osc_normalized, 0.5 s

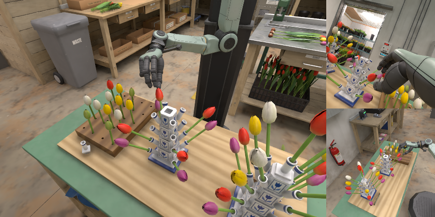R 502 -165 1044, 61 33 -72, 77 -2 64, 42, tips 19 26 149, 30 87 150, 9 87 150, -13 49 80. Camera 1029 113 1431, -68 -32 -66, -41 91 -2

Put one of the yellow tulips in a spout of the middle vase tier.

[0.309, -0.422, -0.079, -0.248, 0.458, -0.100, 0.28, 0.000, 0.000, 0.000, 0.000, 0.000, 0.000, 0.000, 0.000, 0.000, 0.000, 0.000, 0.000]
